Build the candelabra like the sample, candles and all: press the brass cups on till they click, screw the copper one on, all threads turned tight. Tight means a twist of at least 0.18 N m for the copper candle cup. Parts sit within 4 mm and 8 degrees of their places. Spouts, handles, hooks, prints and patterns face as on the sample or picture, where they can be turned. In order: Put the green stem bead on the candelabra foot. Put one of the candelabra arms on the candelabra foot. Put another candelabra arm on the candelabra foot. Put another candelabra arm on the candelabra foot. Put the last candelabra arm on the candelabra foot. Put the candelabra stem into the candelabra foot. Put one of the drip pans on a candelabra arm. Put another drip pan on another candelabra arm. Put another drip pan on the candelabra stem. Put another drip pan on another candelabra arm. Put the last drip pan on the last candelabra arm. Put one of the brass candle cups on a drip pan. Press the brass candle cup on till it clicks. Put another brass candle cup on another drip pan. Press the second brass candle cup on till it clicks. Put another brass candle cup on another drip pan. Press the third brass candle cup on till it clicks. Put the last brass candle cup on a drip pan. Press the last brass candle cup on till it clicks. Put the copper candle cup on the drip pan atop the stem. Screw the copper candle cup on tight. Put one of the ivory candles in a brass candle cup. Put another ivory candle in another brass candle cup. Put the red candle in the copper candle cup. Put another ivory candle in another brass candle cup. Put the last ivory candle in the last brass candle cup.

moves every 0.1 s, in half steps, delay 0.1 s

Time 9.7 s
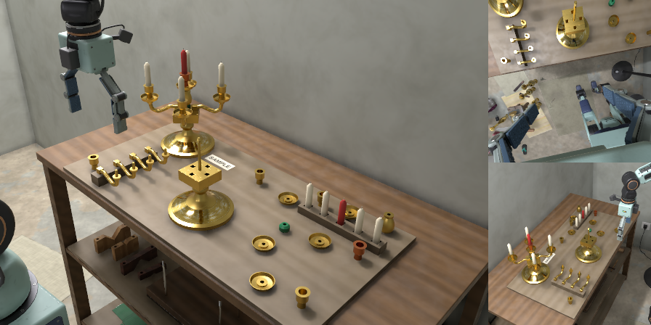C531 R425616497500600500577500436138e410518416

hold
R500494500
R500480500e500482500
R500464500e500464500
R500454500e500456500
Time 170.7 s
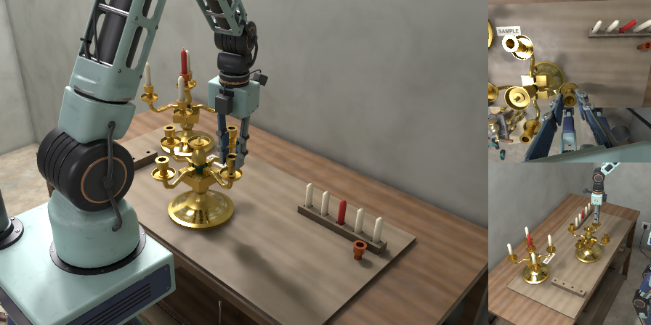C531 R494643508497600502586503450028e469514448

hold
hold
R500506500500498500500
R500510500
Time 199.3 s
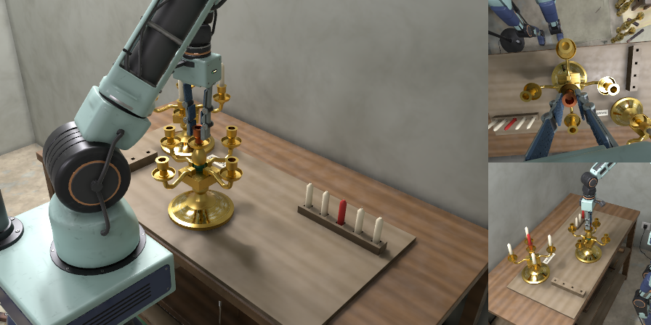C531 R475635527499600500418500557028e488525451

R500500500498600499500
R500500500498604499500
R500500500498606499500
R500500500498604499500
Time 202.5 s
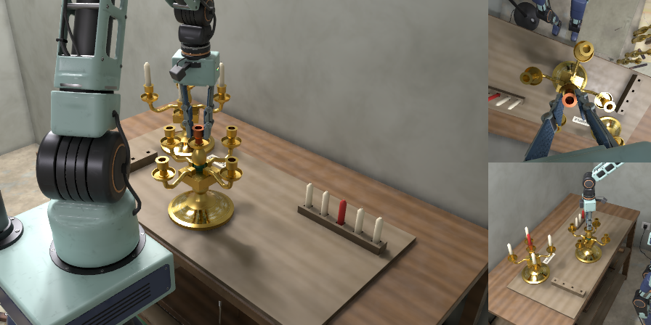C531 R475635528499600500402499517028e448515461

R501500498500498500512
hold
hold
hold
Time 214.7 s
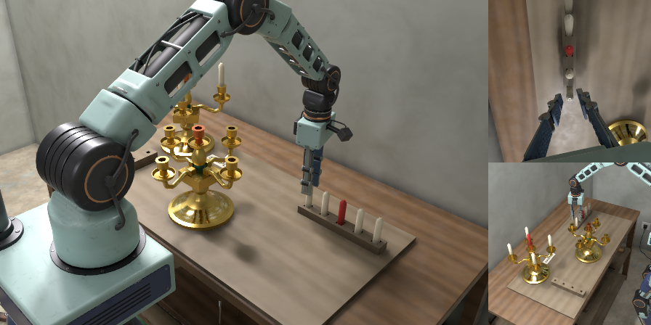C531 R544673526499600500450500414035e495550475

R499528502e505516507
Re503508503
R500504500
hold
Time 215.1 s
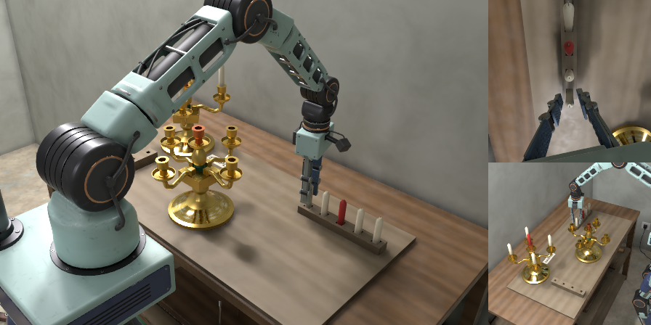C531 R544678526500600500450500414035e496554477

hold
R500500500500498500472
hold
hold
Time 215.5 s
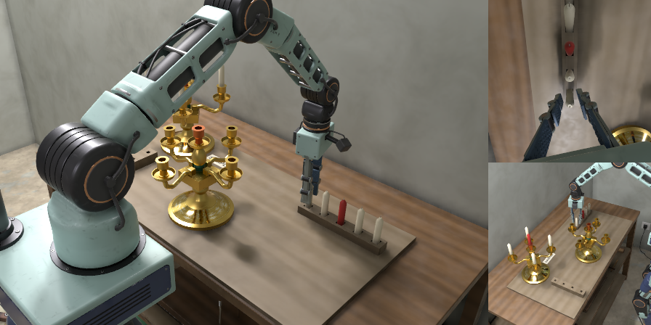C531 R544678526500600500450500413031e496553476

hold
hold
hold
R500498500
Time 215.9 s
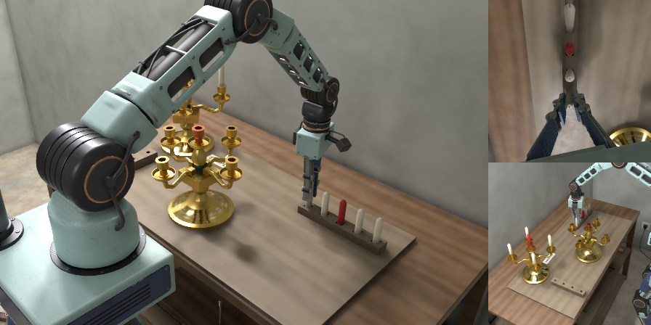C531 R544678526500600500450500413015e496554476

R500484500
R499470502
R497462500
R498460499497498500500
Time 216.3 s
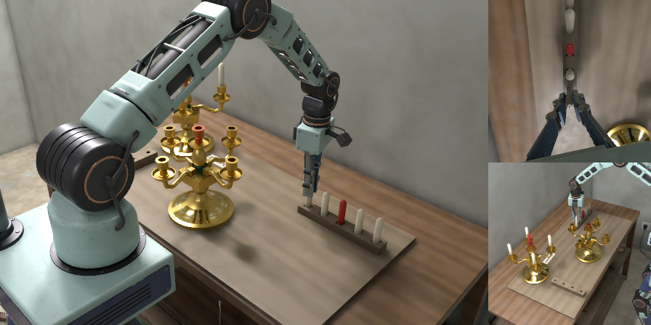C531 R544674526500600501450500413015e496551476

R497446500499492502500
R493428505499488502500
R479414509499484502500
R466406516499482502500
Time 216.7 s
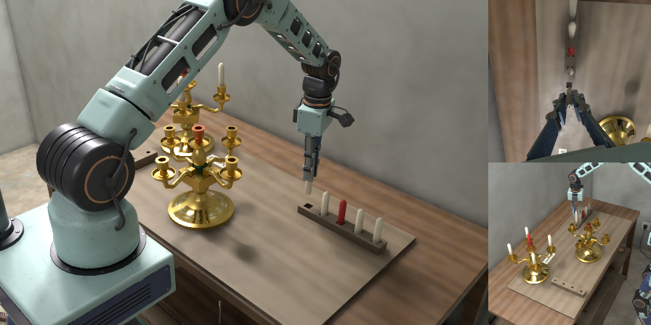C531 R542661526499600500456500410015e493545473

R452412520499480502500
R440418525499480502500
R429434532499482502500
R421442535499482502500
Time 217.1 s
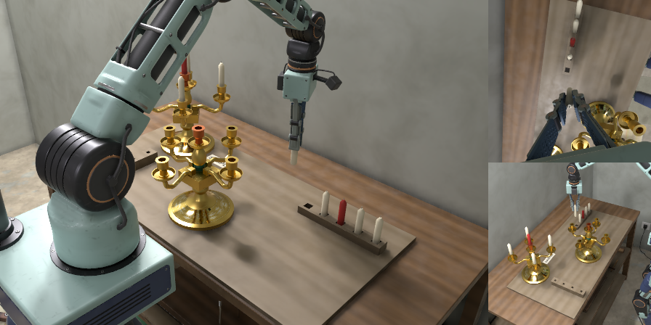C531 R531642531499600499470499405015e485535470

R416450534499480502500
R414450537499480502500
R414452537499480502500
R417454537499482502500
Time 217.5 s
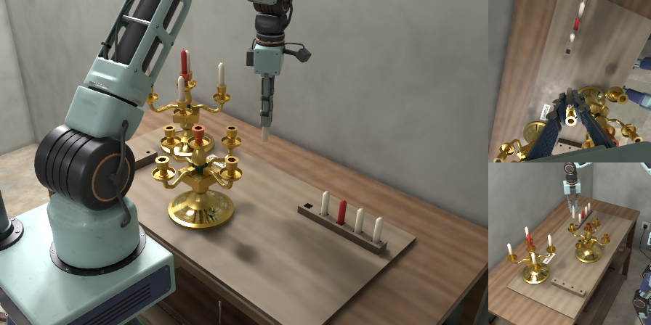C531 R513631540499600498484498401015e475529469

R421458535500482503500
R430464530500484503500
R449486520500488503500
R468508513499492502500e500504506
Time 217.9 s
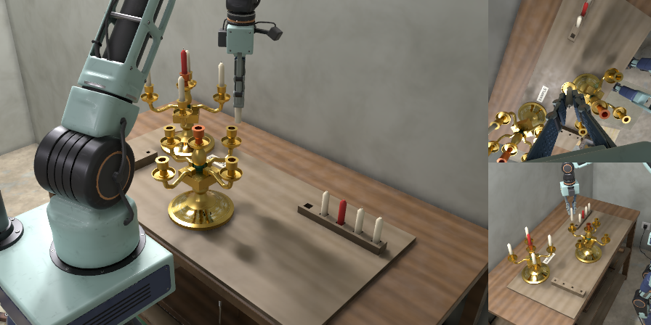C531 R497622547498600498497498400015e469526470

R488520505499494502500
R499518502
hold
R500502500
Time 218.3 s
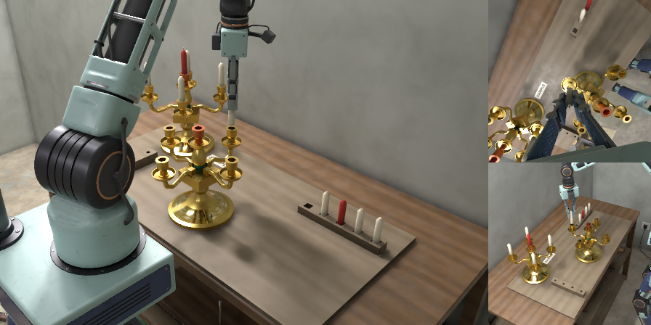C531 R494626548497600497500497400015e469527471

hold
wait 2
R501506498503500500500
R501512498504500498500
R500514497
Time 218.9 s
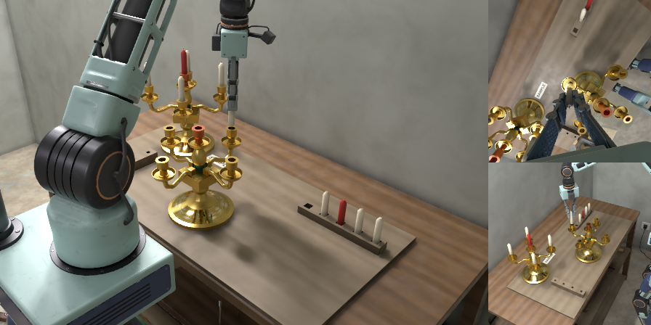C531 R495626548497600498500498400015e469527471

R500512500
R500514500
R498518499
hold
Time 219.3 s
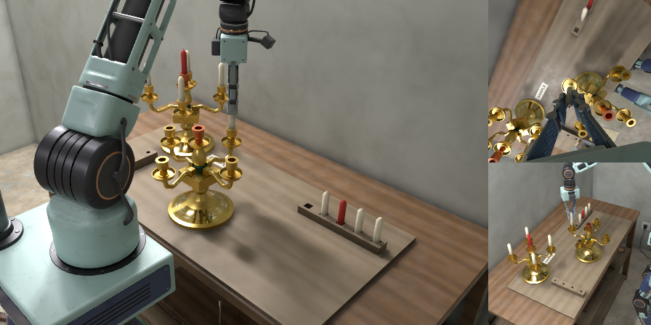C531 R495629548498600499500499400015e469527471

R498510499
hold
hold
R498514499
R498522499
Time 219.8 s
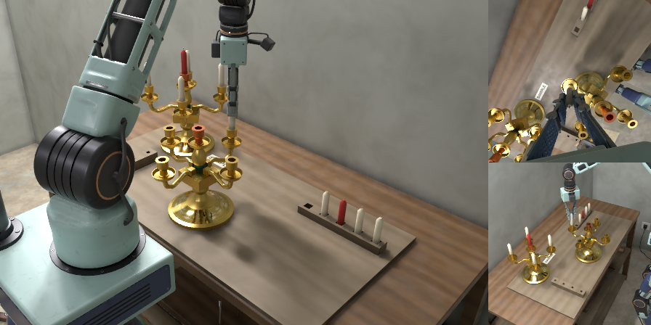C531 R495630547498600500500500400015e469527471

R498528499
R498528499
hold
hold
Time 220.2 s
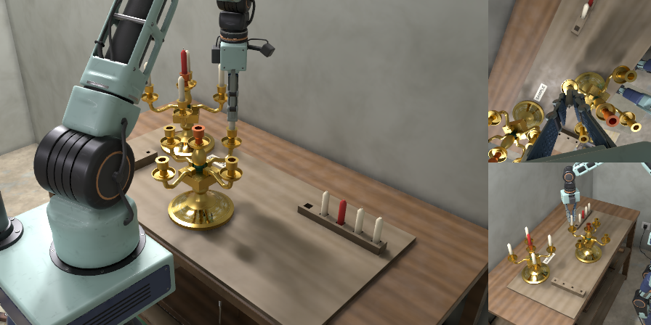C531 R495633547498600500500500400015e469528472

R498506499
R498500499500500500513
hold
R500500500
R500500500
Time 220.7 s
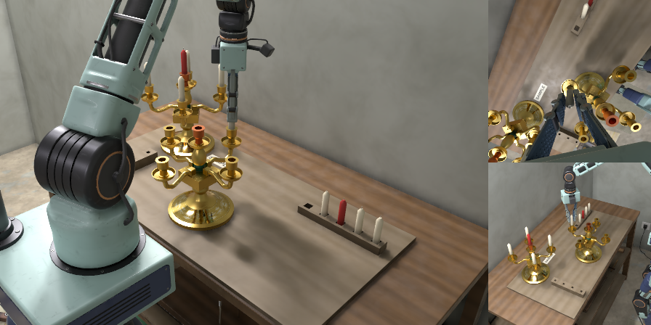C531 R494633547498600500500500400026e469528472

R500496500
R500484500
R502468501
R502454501
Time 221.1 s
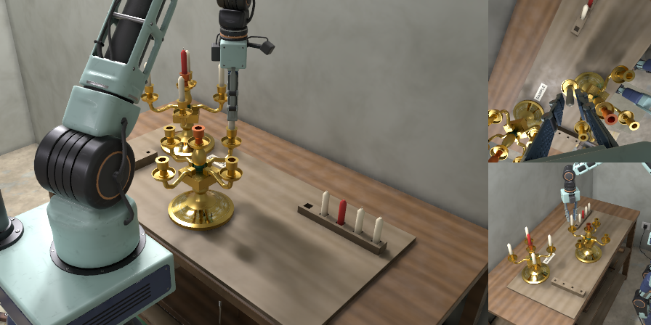C531 R495631547498600500500500400028e469527471

R502446501
R503450500
R508460496497500500507
R525478489
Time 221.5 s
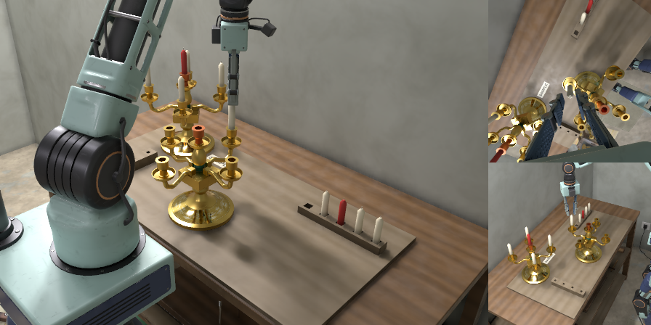C531 R495620547498600500500500400028e468525469

R544502479500500500500
R560530469
R573550463
R578560461
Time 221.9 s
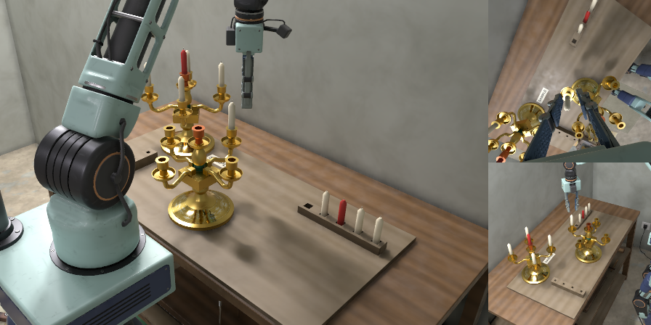C531 R505622542498600499500499400035e471525467

R579560462
R579560459501500498500
R579560459
R578558461
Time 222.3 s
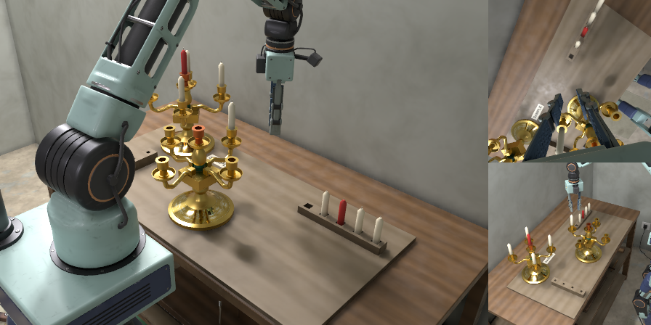C531 R522636533498600500500500400035e479529467

R578558461
R579558462
R579560459500500497500
R576560462
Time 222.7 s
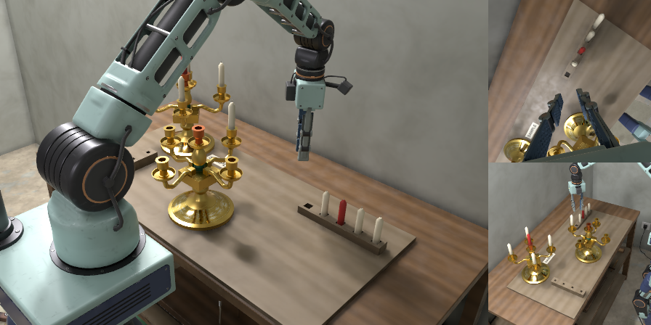C531 R539648524498600500500500400035e489535466

R569556464
R552556473
R529552485501500498500
R510538495
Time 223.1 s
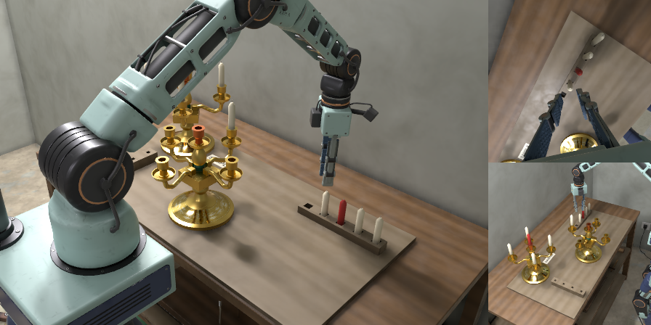C531 R552661517499600500500500400035e498544466

R503522500
hold
R499502502
hold
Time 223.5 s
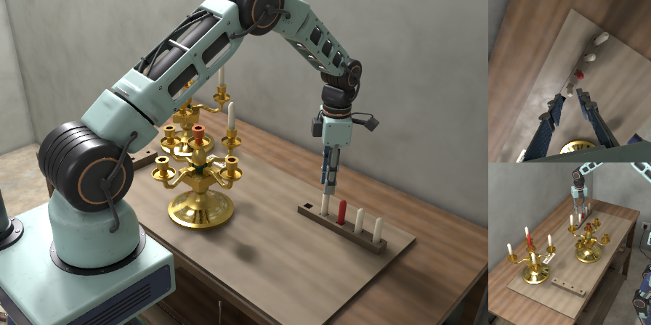C531 R553665517499600500500500400035e500547467

hold
hold
R500518497
R500536497e514518502
R500552497
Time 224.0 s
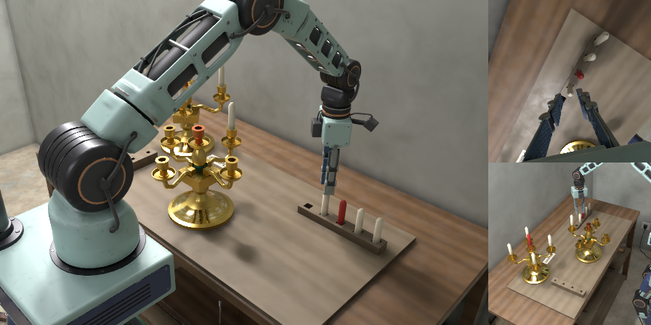C531 R552666517500600500500500400035e500547467

R500554500
R500544500
R502528501
R500512500
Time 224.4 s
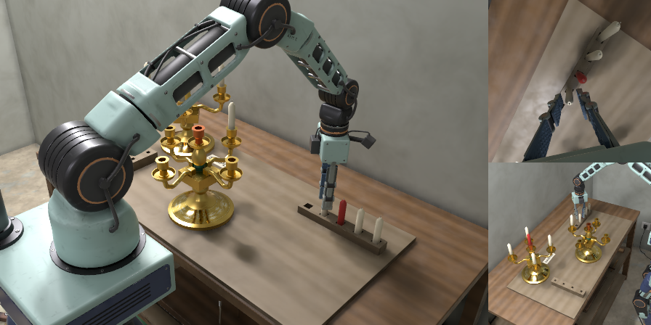C531 R552677517499600500500500400035e503553469

hold
R500500500
hold
R500500500500500500472
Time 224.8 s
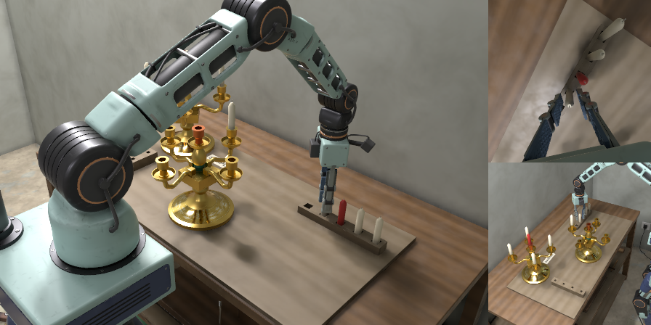C531 R552679517500600500500500400035e504554469

hold
hold
hold
hold
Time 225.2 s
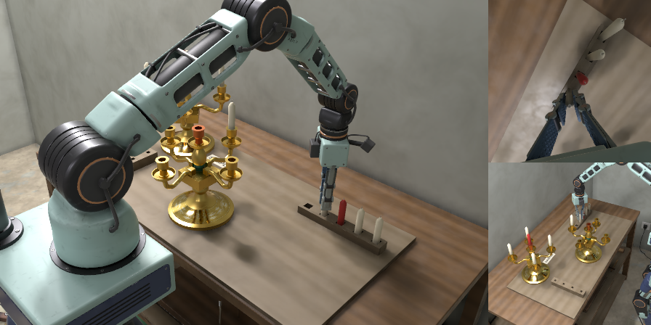C531 R552678517500600500500500400016e504554469

hold
hold
hold
R500492500
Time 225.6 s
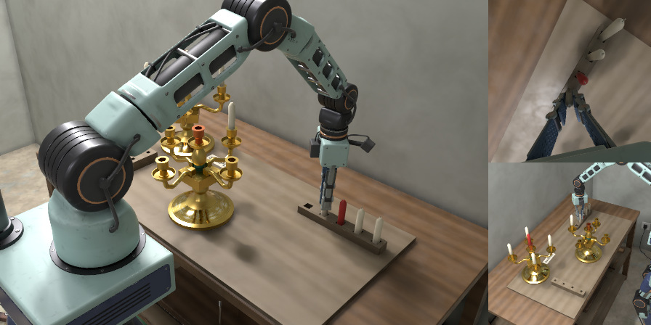C531 R552678517500600500500500400015e504554469

R500476500
R500464500
R500462500
R497452500
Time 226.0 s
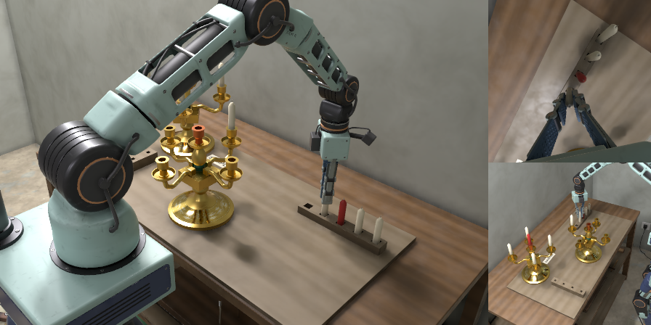C531 R552673517500600500500500400015e503551468

R496434499
R486416498
R474404497500500500500
R461404496
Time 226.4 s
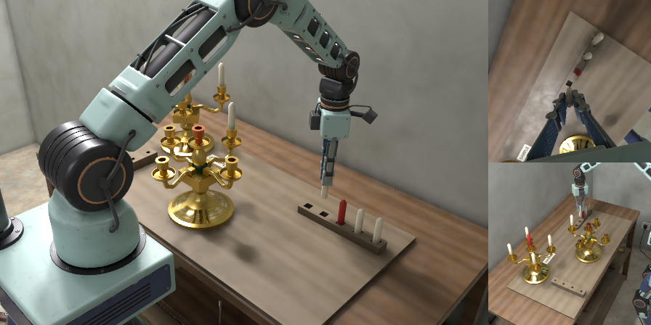C531 R550658517500600501500501400015e498543465

R447408495
R433420493
R418430491500500500500
R411444490
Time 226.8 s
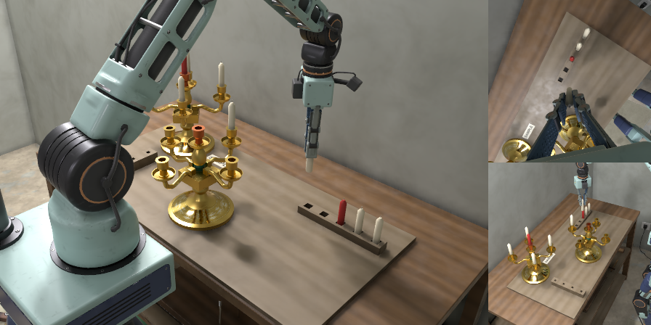C531 R538639516501600501500501400015e487528459

R404454490
R403464488
R400470489
R398472487
